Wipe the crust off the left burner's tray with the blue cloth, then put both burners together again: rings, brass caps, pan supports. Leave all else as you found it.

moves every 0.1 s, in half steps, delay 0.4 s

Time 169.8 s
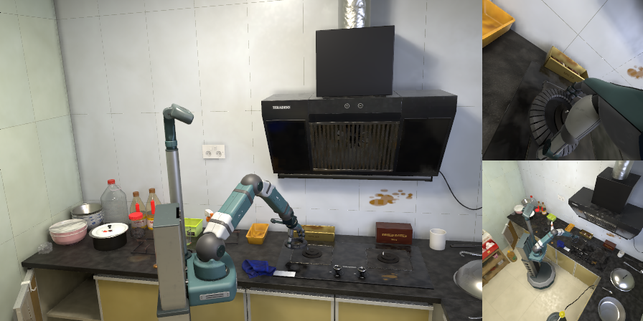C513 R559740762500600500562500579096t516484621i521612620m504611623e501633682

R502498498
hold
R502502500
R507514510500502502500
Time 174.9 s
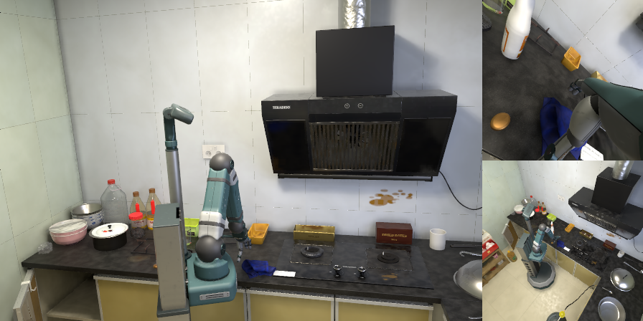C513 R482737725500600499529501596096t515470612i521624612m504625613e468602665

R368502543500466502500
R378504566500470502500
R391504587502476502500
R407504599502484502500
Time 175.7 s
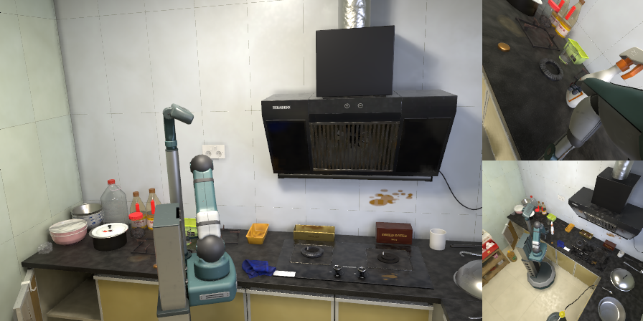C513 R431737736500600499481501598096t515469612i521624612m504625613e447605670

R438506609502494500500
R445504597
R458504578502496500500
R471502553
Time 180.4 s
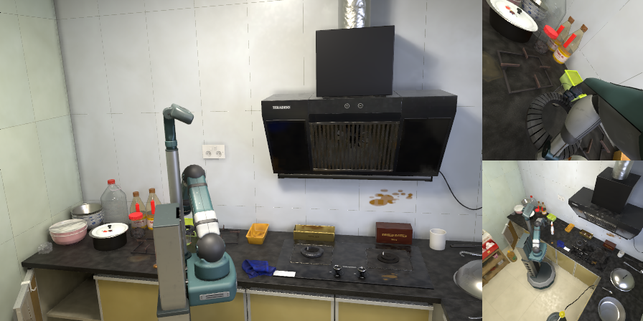C513 R404717781500600501471499596096t515480620i521607624m504608624e438617683

R512380495498502500500
R535402482500506500500
R566438463500510500500
R582472454500512500500t498527504m501488501
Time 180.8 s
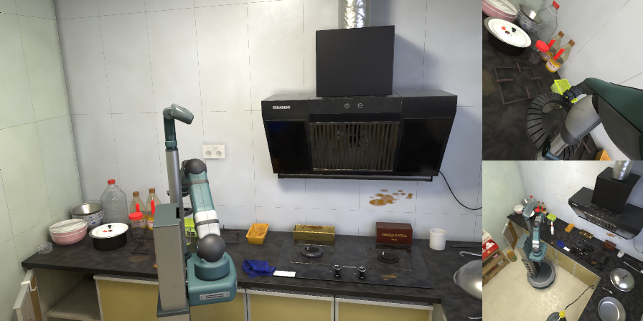C513 R404690781500600501471499596096t516481620i521607624m504608624e441609674

R578490458500512500500
R556500471498508500500
R529502487
Rt498524504i499479505m501486502
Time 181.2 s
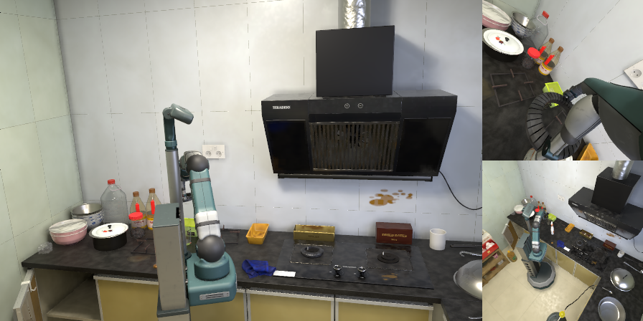C513 R412670777500600500475500597096t516481620i521607624m504608624e445602665

R502500502500500500500
R502498500t500526503i500479504m500484502
R502500500t502526502i500483497m500484499
Rt501497500i501516496m499497499
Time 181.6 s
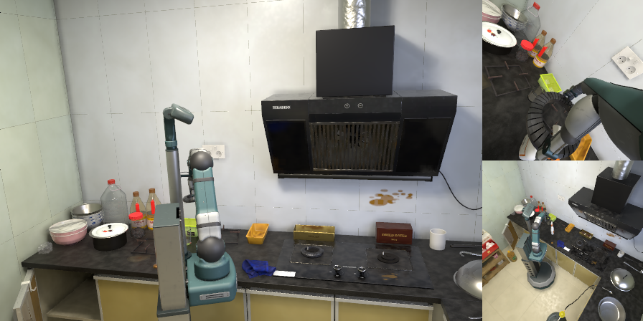C513 R423669770500600500481500598096t516483621i521608623m504610624e449598658

R500502500t500499499i501519496m500495499
Rt499489498i501509497m500495500
Rt500497499i500501499m500495501
Rt500503499i500497499m500495500
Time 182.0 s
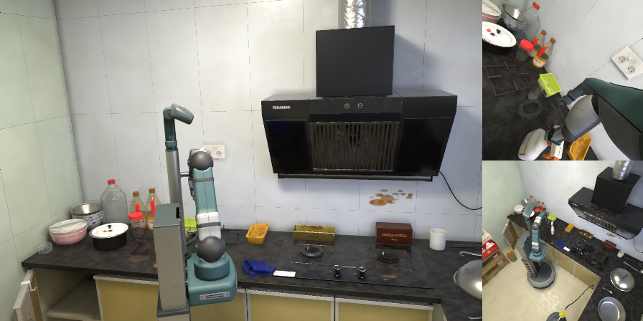C513 R423669770500600500481500598058t515512625i520579629m504591626e449598658

Rt500505500i500495500m500495500
Ri500495500m500495500
Rt500504500i500494500m500495500
R500498500t500504500i500495500m500495500
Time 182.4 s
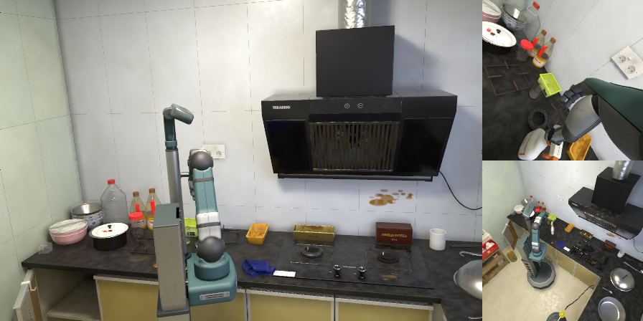C513 R423670770500600500481500598064t515508625i521590625m504584625e449598658

Ri500495500m500495500
Rt500504500i500495500m500495500
Rt500504500i500495500m500495500
Rt500504500i500495500m500495500
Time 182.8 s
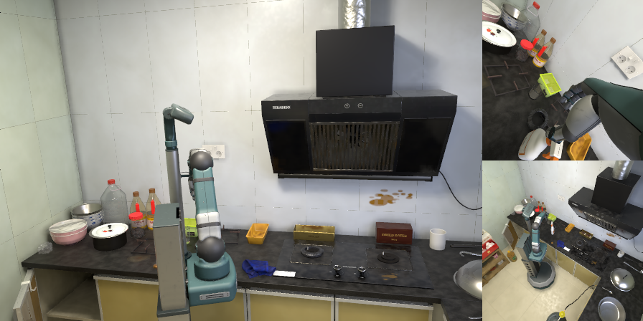C513 R423670770500600500481500598054t515513624i521586625m504579625e449598658

Rt500504500i500495500m500495500
Rt500504500i500495500m500495500
Rt500504500i500495500m500495500
Rt500504500i500495500m500495500
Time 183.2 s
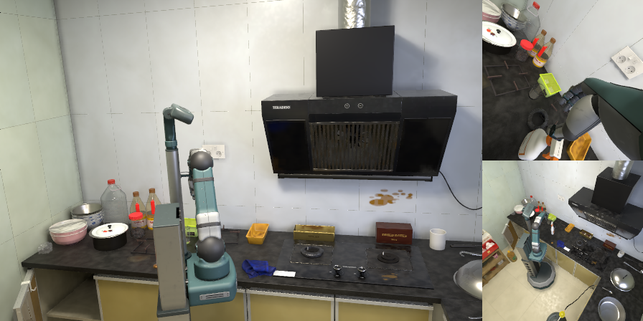C513 R423669770500600500481500598044t515517624i521579625m504573625e449598658

Rt500504500i500495500m500495500
Rt500504500i500495500m500495500
Rt500505500i500495500m500495500
Rt500505500i500495500m500495500
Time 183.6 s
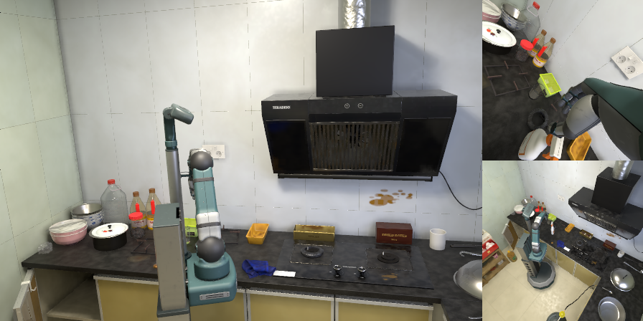C513 R423669770500600500481500598033t515522624i521573625m504566625e449598658

Rt500505500i500495500m500495500
Rt499505500i500495500m500495500
Rt499505500i500495500m500495500
Rt500505500i500495500m500495500
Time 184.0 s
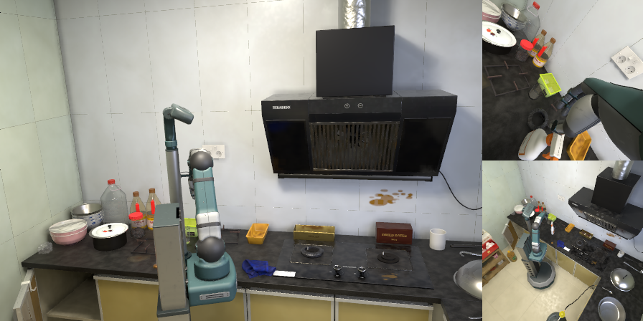C513 R423669770500600500481500598022t516526625i521567625m504560625e449598658

Rt500505500i500495500
Rt500505500i500495500
R510500493500502500500t500492500i500508500m500512500
R535500476502506500500t500478500i500517500m500523500
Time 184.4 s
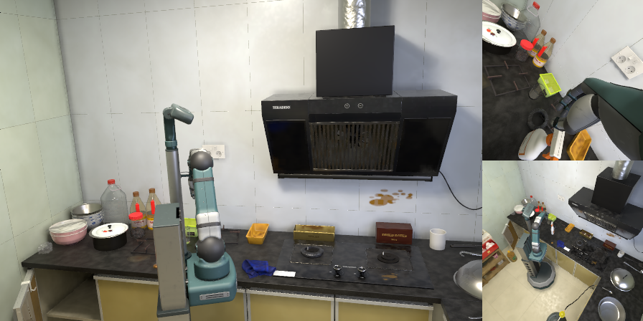C513 R423669770500600500481500598010t515532625i521561625m504554626e449598658

R564500457502510500500t500467500i500533500m500536500
R587498440502516500500t500462500i500538500m500536501
R604498431502520500500t500465495i500540493m500539496
R610500428502522500500t500470491i500532488m500535489
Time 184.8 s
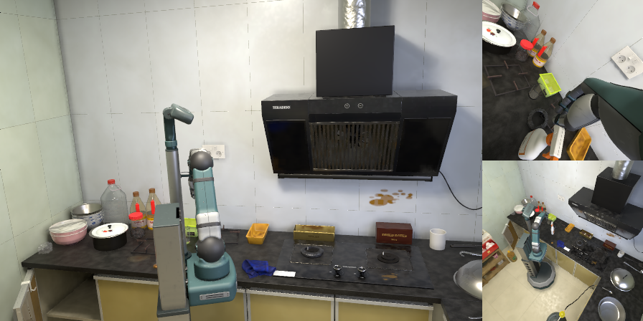C513 R424669770500600500481500598004t515536625i521557626m504553626e450598657

R612500428500524500500t500476487
R612500430500524498500t502484491i500514491m500512493
R616500432500526498500t501491494i500507495m500508495
R618500432502528498500t499497497m500505497
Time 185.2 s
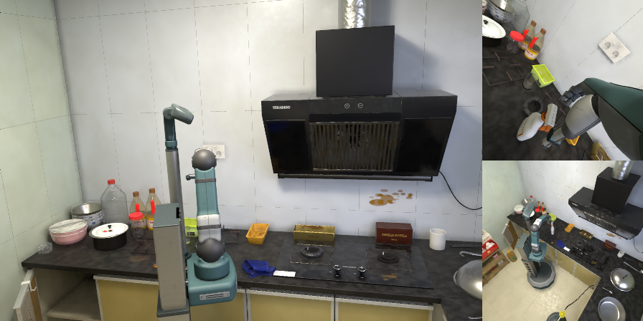C513 R441669759499600502492498600090t515494625i521601625m504597626e454593644

R618498434502530498500
R620498434502532498500
R622500434500532498500
R622500434500532498500
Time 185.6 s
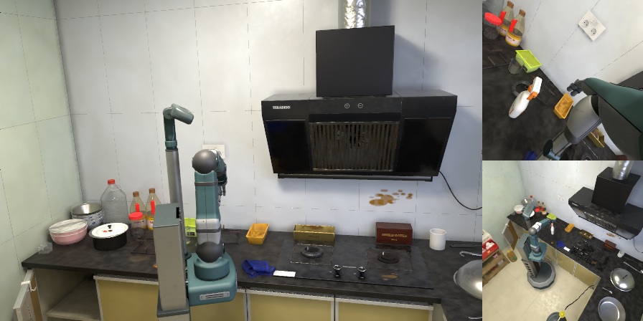C513 R464670744500600504510496599096t516471613i521623613m504621615e456591629

R622500434502534498500
R622500434502534498500
R624500432502534496500
R622500432502534496500
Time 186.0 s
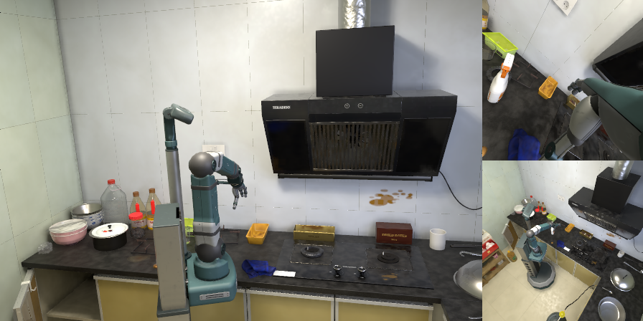C513 R487669730501600506532494594096t515469612i521624612m504624613e454591619

R622500430500534496500
R622500430500534496500
R622500430500532496500
R618498426500532496500
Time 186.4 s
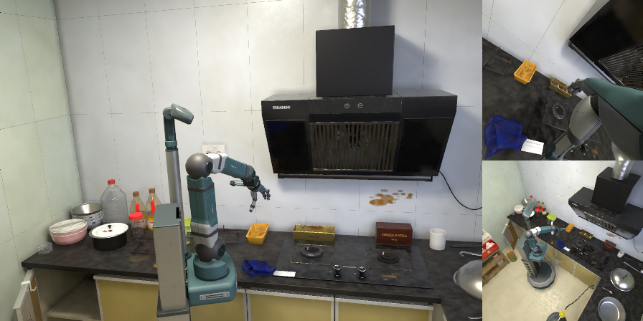C513 R511670717504600507555492583096t515470612i521624612m504624613e451591617

R612498418502532496500
R603500407502532496500
R593502399500532496500
R578504388500530496500
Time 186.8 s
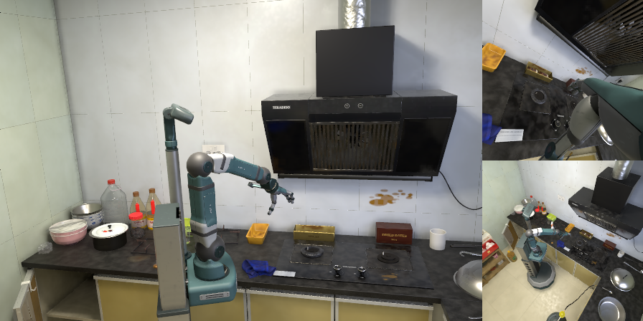C513 R535670704507600507573490568096t515470612i521624612m504624613e452591621

R558510377500532496500
R539518370500532496500
R523528369500530496500
R509536368498530496500
